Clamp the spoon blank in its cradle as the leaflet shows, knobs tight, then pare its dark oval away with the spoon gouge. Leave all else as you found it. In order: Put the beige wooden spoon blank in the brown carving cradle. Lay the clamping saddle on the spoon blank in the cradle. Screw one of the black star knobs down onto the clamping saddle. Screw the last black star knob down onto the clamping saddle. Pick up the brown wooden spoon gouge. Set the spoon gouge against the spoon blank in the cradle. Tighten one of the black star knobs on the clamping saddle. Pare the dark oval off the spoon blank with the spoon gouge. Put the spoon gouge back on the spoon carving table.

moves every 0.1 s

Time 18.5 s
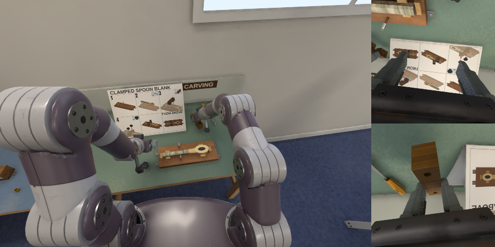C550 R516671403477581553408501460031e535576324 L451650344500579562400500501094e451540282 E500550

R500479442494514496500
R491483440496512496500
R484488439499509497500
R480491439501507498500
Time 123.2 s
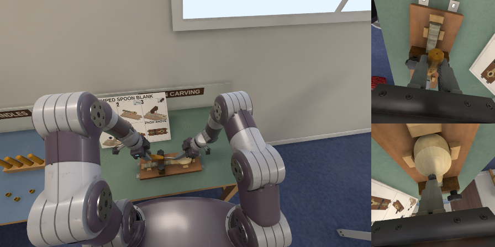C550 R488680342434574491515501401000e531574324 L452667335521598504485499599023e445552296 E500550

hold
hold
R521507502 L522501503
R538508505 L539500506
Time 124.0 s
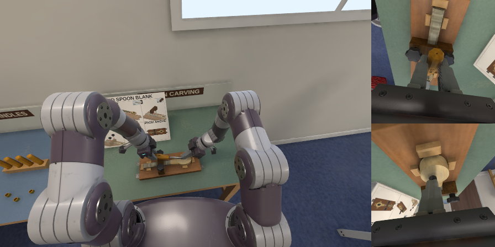C550 R492680341434574490515500401000e535573324 L456667334521598504486499599023e448552295 E500550

R468499492 L470500492
R493506496 L492501496
R524508502 L522500502
R543508505 L543500506
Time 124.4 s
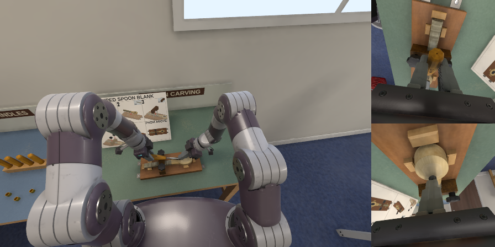C550 R495681342434575491515501401000e535574325 L458667335520598504485499599023e448552296 E500550

R534507505 L537501506
R510505501 L513501502
R479499494 L482500495
R459495489 L461499490
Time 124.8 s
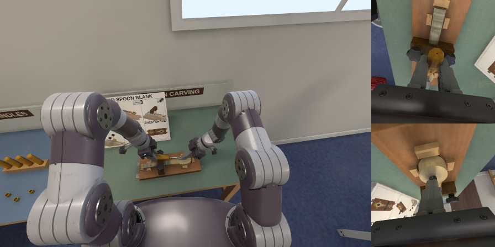C550 R493680340434575490515500401000e536573324 L457667334521598503486499599023e448551295 E500550

R467499491 L469500492
R491506496 L491500496
R523508502 L523500502
R543508505 L543500505
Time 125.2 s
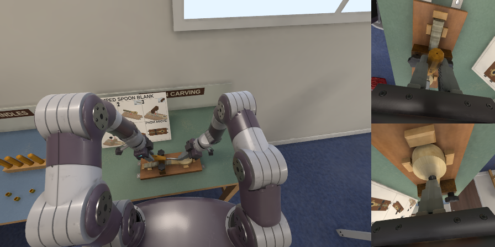C550 R495681341434575491515501401000e535574324 L459667334520598504485499599023e449551295 E500550

R535507505 L536501505
R511505501 L513501502
R479499494 L482500495
R458495489 L461499490
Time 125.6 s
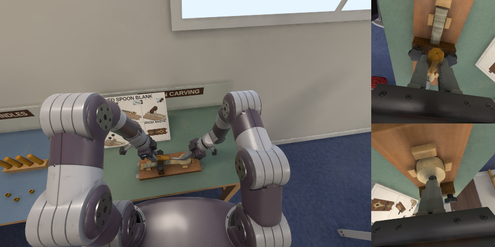C550 R493680339434574490515500401000e536573323 L457667333521598504486499599023e448551294 E500550

R466499491 L468500492
R492506497 L491501496
R524508503 L523500502
R543508506 L543500506
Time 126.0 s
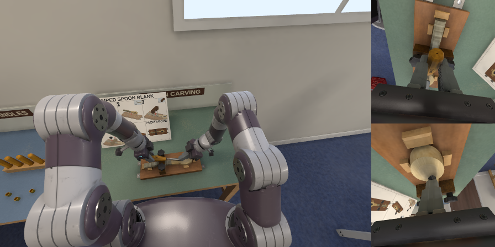C550 R495681340434574491515501401000e535574324 L459667333520598505485498599023e449551294 E500550

R534507505 L536501505
R511505501 L513501501
R480499494 L482501495
R459495490 L463499491
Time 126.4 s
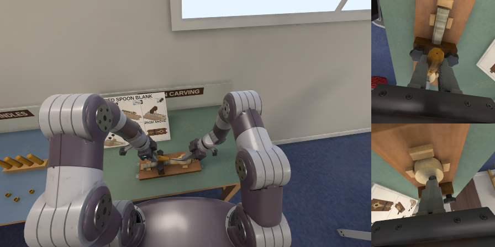C550 R493680339434574490515500401000e536573323 L457667332521598503486499599023e448551293 E500550

R467499492 L469499492
R492506496 L491501496
R523508502 L521501502
R540508505 L540500505
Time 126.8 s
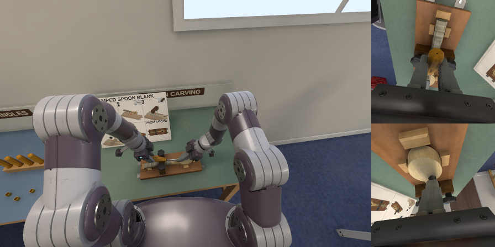C550 R495681339434574491515501401000e535573324 L459667332520598504485499599023e449551294 E500550

R532507504 L534501505
R511505501 L513501502
R483499495 L485500496
R465495491 L468499492
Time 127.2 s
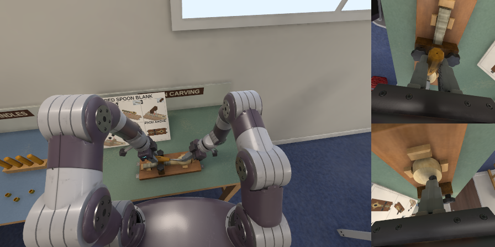C550 R494680338434575490515500401000e536573323 L458667331521598503486499599023e449551293 E500550

R472499492 L474500493
R494506496 L493501496
R518508501 L517500501
R532508504 L532500504
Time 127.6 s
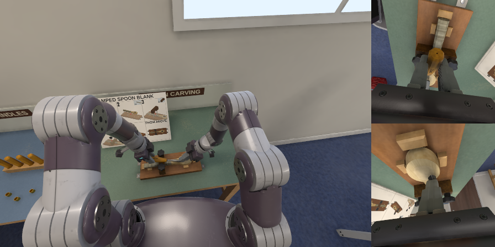C550 R495681338434574491515501401000e535573324 L459667332520598504485499599023e449551293 E500550

R526507504 L527501504
R509505501 L511501502
R485499497 L487500498
R469495494 L472499495
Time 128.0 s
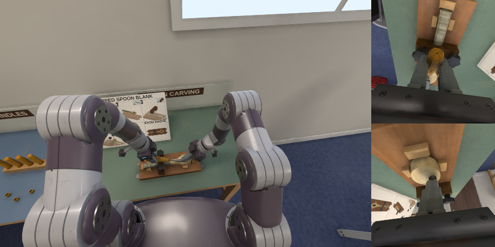C550 R493680337434575490515500401000e536573323 L458667331521598504486499599023e448551292 E500550

R475499495 L476500495
R492506497 L490501497
R501507499
hold
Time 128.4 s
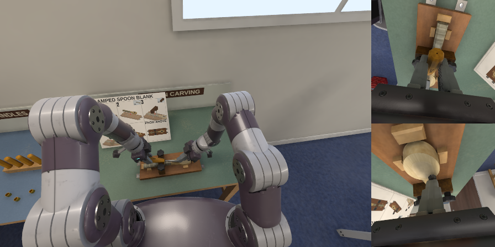C550 R490681337434574491515501401000e532573323 L454667331521598504486499599023e446551293 E500550

hold
hold
R517507502 L518501502
R530507504 L532500504
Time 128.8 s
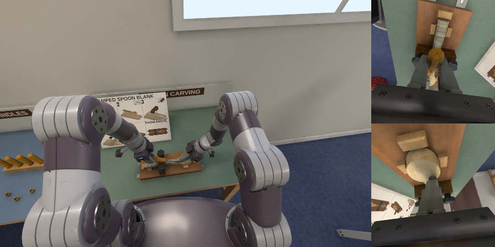C550 R495681338434574491515501401000e536573323 L459667331520598504485499599023e449551293 E500550

R526506503 L528500504
R509505501 L512501502
R483499498 L486500499
R465494497 L468499498
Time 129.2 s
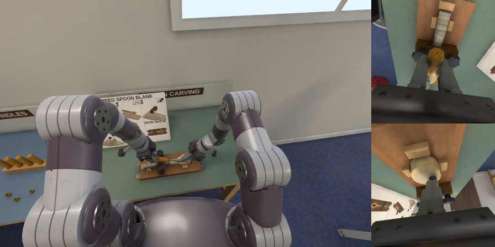C550 R493680338434575490515500401000e535573323 L457667331520598503486499599023e448551293 E500550

R471499497 L473500498500500500500
R493506499 L492501498
R522508502 L521500501
R540508505e514507505 L540500505e518499508
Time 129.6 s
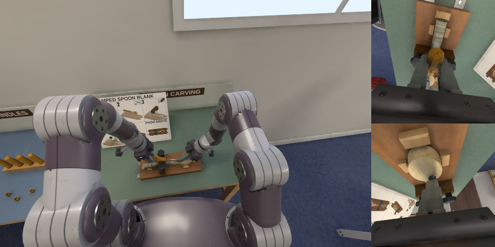C550 R495681339434574491515501401000e535573324 L459667332519598504485499599023e449551294 E500550

R532507504e522505507 L534501505e512500506
R510505502e507504504 L512501502e503501503
R480499498 L482500499
R459495496 L462500496
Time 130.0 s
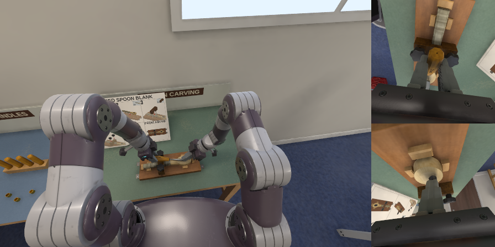C550 R493681339434574490515500401000e536574323 L457668332520598503486500599023e448552294 E500550

R466499496 L468500496
R492506498 L491501498
R524508502 L523500502
R543508506 L543500506
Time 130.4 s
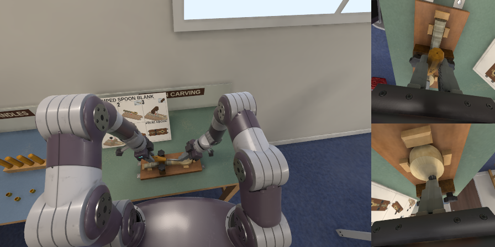C550 R495681340434574491515501401000e535574324 L459668333520598504485499599023e449552295 E500550

R535507505 L536501505
R511505502 L513501502
R478499498 L481500498
R457495495 L460499496
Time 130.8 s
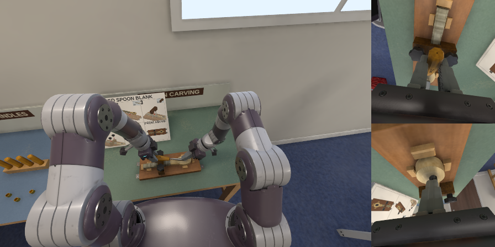C550 R493681340434574490515500401000e536574323 L457668333520598503486500599023e448552294 E500550

R466500496 L467500497
R492506499 L491500499
R524508503 L523500502
R543509505 L543500506
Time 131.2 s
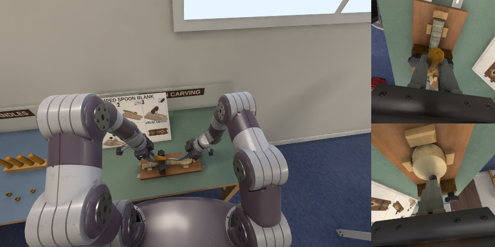C550 R495681341434574491515501401000e535574324 L459668334519598504485499599023e449552295 E500550

R535507504 L536501505
R511505501 L513501503
R479500498 L481500499
R458495495 L460499497
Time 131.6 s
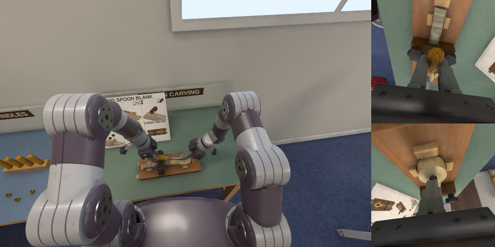C550 R493681340434575490515500401000e536574323 L457668334520598503486500599023e448552295 E500550

R466499495 L468500496
R491506498 L491501498
R524508503 L523500502
R543509506 L543500505
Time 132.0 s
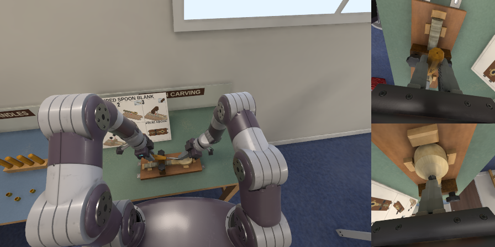C550 R495681342434574491515501401000e535575324 L459668335519598504485499599023e449552296 E500550

R535507505 L536501505
R511505501 L513501502
R480499498 L482500499
R459495495 L462499497
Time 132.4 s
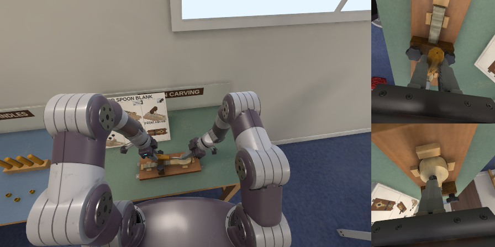C550 R493681341434575490515500401000e536574324 L457668335520598503486500599023e448552295 E500550

R466500496 L468500497
R492506498 L490501498
R523508502 L521500501
R540509505 L540500505
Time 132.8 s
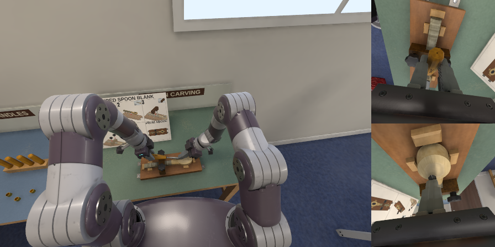C550 R494681343434574491515501401000e535575325 L459668336520598504485499599023e449553296 E500550

R532507504 L534501505
R511505501 L513501503
R483500498 L485500499
R465495496 L467499497
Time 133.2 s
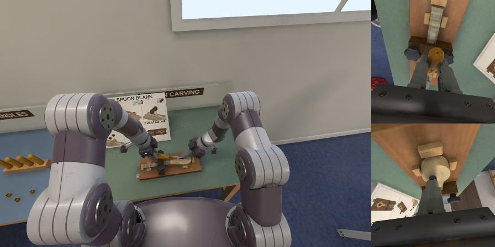C550 R493681342434575490515500401000e536574324 L458668335520598503486500599023e449553296 E500550

R471499497 L473500497
R490506498 L489501498
R502507499
hold
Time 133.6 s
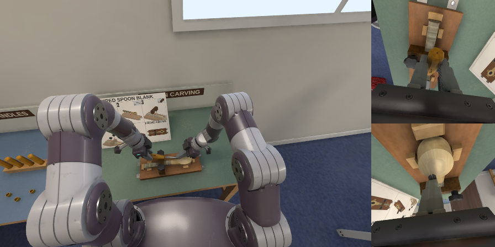C550 R489681343434574491515501401000e532575324 L453668336520598504485499599023e446553296 E500550

R502507499
hold
R503506499 L504501500
R517507501 L518500503
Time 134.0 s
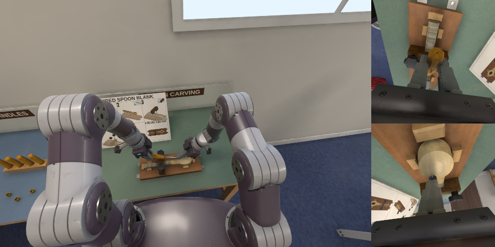C550 R490681343434574491515501401000e533575324 L455668336520598504486499599023e447553296 E500550

R530507503 L532501505
R526506502 L528501504
R513504501 L515501502
R503498499 L506499500
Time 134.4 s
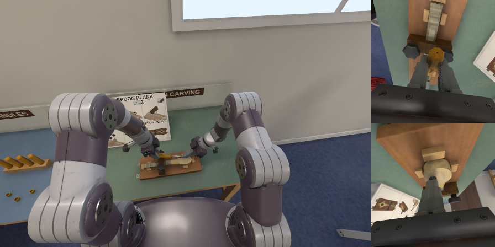C550 R498681344434574491515500401000e538575325 L462668337520598504486499599023e450553297 E500550

R500491499 L503498499
R500491499 L502497499
R501495499
hold
